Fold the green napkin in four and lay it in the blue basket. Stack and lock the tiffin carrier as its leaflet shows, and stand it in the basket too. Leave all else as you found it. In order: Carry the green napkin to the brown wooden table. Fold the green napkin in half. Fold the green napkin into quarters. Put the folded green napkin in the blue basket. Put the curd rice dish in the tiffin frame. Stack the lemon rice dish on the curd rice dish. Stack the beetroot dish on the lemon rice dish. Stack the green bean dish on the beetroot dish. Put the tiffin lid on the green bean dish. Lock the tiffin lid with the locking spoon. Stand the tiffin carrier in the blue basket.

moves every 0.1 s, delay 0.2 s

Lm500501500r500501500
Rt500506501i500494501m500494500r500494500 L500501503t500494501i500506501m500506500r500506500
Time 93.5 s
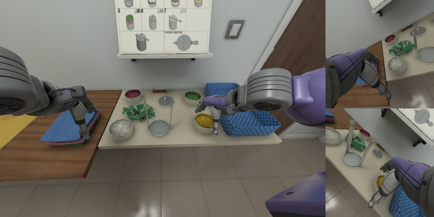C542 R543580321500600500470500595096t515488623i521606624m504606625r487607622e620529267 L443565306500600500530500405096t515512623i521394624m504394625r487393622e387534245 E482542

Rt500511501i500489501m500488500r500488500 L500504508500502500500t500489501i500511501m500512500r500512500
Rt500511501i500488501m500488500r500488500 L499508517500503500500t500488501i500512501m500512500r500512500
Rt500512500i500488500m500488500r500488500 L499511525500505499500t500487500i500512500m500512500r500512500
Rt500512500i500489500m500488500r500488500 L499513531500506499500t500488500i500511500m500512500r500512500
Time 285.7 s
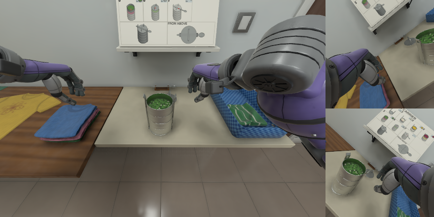C542 R533550323496596528477472593024t515527624i521566625m504566625r488567622e604554271 L432550319502599514491514401023t515473625i521434625m504434625r488433621e381548249 E500542

R556499490497504499500
R555500489496504500500e535477442
R546500490497503500500
R534500492498502500500
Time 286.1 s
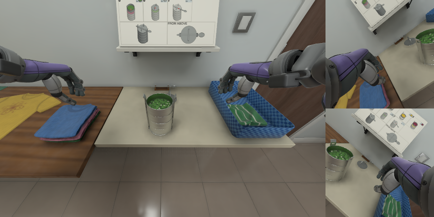C542 R557549319497597524481476595024t515527624i521566625m504566625r488567622e620548248 L432550319502599514491514401023t515473625i521434625m504434625r488433621e381548249 E500542

R526500495498502500500
R522500496e508458462
R521500496499501499500e505442460
R533501493498502499500e498434451
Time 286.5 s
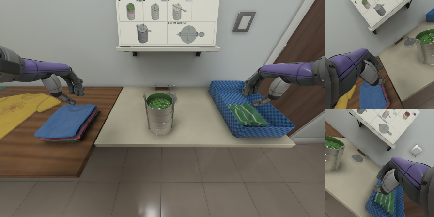C542 R571549316497598520485479597024t515527624i521566625m504566625r488567622e626534230 L432550319502599514491514401023t515473625i521434625m504434625r488433621e381548249 E500542

R548500490497503500500e491444449
R555500488497504501500e488460456
R555500488497504501500e490478466
R546500489498503500500
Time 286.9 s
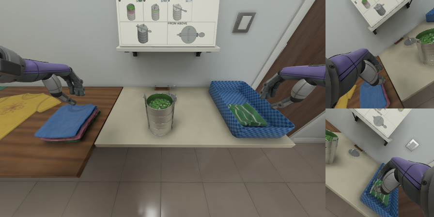C542 R587550312499599517487483598024t515527624i521566625m504566625r488567622e623510211 L432550319502599514491514401023t515473625i521434625m504434625r488433621e381548249 E500542

R532501492498502499500
R517500496
hold
R500500500500500500500
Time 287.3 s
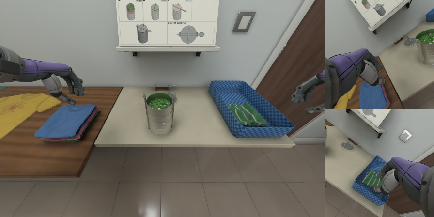C542 R605550308499599514491486599024t515527624i521566625m504566625r488567622e621508204 L432550319502599514491514401023t515473625i521434625m504434625r488433621e381548249 E500542

hold
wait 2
B501500506
B504499518
B507499534
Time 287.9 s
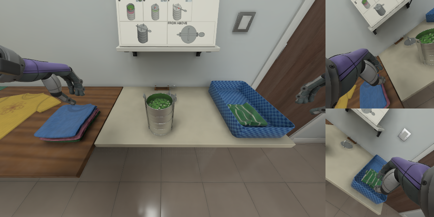C542 R605550308499599514491486599024t515527624i521566625m504566625r488567622e621508204 L432550319501599514491514401023t515473625i521434625m504434625r488433621e380548249 E500542

B509499547
B511499559
B513499567
B514498571
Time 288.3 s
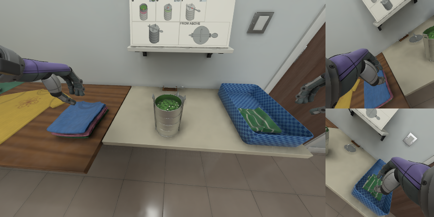C542 R605550308499599514491486599024t515527624i521566625m504566625r488567622e621508208 L432550319501599514491514401023t515473625i521434625m504434625r488433621e380548247 E500542

B514498573
B514498571
R500500499 B513499564
B511499553
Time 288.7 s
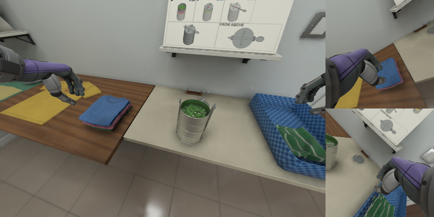C542 R605550308499599514491486599024t515527624i521566625m504566625r488567622e621508208 L432550319502599514491514401023t515473625i521434625m504434625r488433621e379548247 E500542

B508499541
B505499528
B502500512
hold
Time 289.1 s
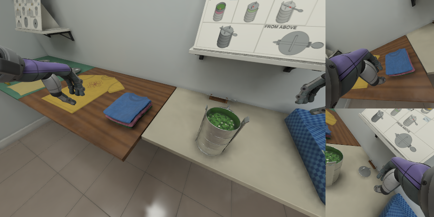C542 R605550308499599514491486599024t515527624i521566625m504566625r488567622e621507205 L432550319502599514491514401023t515473625i521434625m504434625r488433621e380548249 E500542

hold
hold
hold
hold
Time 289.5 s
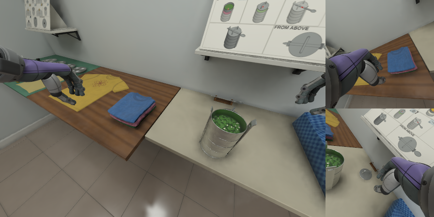C542 R605550308499599514491486599024t515527624i521566625m504566625r488567622e621507204 L432550319502599514491514401023t515473625i521434625m504434625r488433621e381548250 E500542

hold
E493500
E472500
E445500
E428500
E432500
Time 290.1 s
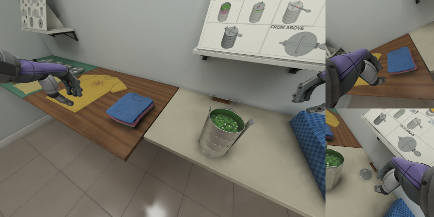C542 R600550314498599514485486598024t515527624i521566625m504566625r488567622e622507211 L427550315501599514496514401023t515473625i521434625m504434625r488433621e380548242 E497542

hold
hold
hold
hold
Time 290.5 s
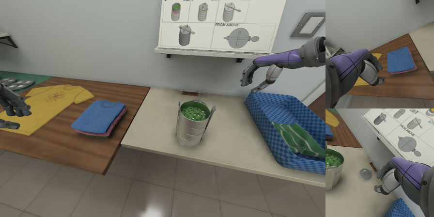C542 R575550336494599513461486591024t515527624i521566625m504566625r488567622e623507243 L407550294497599514522514403023t515473625i521434625m504434625r488433621e380548211 E482542

hold
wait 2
R496505505501498501500
R492512512502495502500
R486521521503492503500
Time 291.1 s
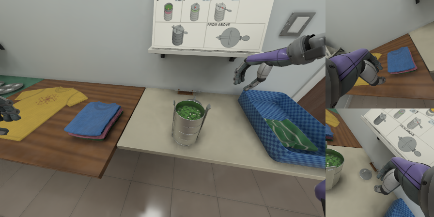C542 R573550338494599513460486590024t515527624i521566625m504566625r488567622e623508245 L407550292497599514523514404023t515473625i521434625m504434625r488433621e380548209 E481542

R482527528504490504500
R479531531504488505500
R478531532504488505500
R478530532505488504500
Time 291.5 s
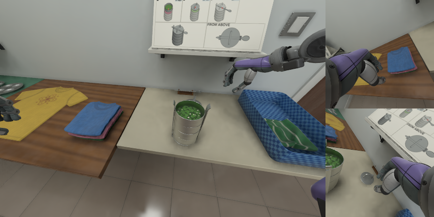C542 R567559347487598516449479584024t515527624i521566625m504566625r488567622e623519258 L407550292497599514523514404023t515473625i521434625m504434625r488433621e380548209 E481542

R478532532505487505500
R478532533505487505500
R478532533505488505500
R478531532505488505500
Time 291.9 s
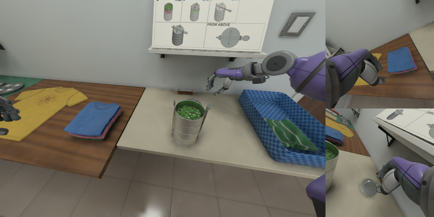C542 R557573361477595519436470571024t515527624i521566625m504566625r488567622e618536273 L407550292497599514523514404023t515473625i521434625m504434625r488433621e380548209 E481542

R480529530505489504500
R485523523504491503500
R490515515503494502500
R495506508
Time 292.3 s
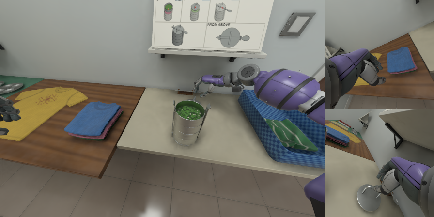C542 R548585375467592520428461557024t515527624i521566625m504566625r488567622e606552285 L407550292497599514523514404023t515473625i521434625m504434625r488433621e380548209 E481542

hold
R500500500
hold
hold
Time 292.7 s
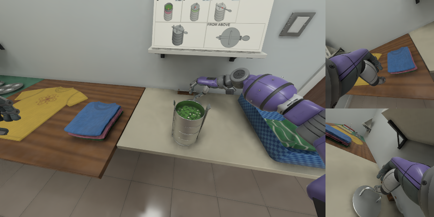C542 R546588378465591520426459554024t515527624i521566625m504566625r488567622e604554287 L407550292497599514523514404023t515473625i521434625m504434625r488433621e380548209 E481542

hold
R500506500
R501512500
R500518500501501500500
R500522500t500503500i500497500m500497500r500496500
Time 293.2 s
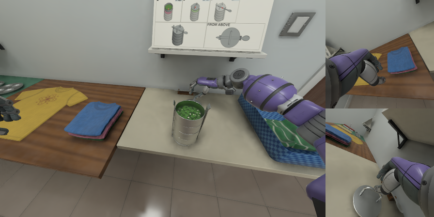C542 R546590378465591520426460554024t515527624i521566625m504566625r488567622e603555287 L407550292497599514523514404023t515473625i521434625m504434625r488433621e380548209 E481542

R500520500500501500500t500506500i500495500m500495500r500494500e499504498
R500515500t500501500i500495500m500495500r500494500e499502499
R500507500500501500500i500495500m500495500r500494500
R500503499t500497500i500495500m500495500r500494500
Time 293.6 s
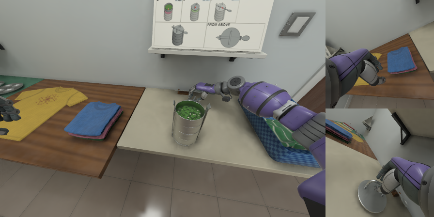C542 R546598378465591521427459555017t515531624i521563625m504563625r488563622e603557286 L407550292497599514523514404023t515473625i521434625m504434625r488433621e380548209 E481542

Ri500495500m500495500r500494500
R500500500i500494500m500495500r500494499
Ri500494500m500495500r500494499
Ri500494500m500495500
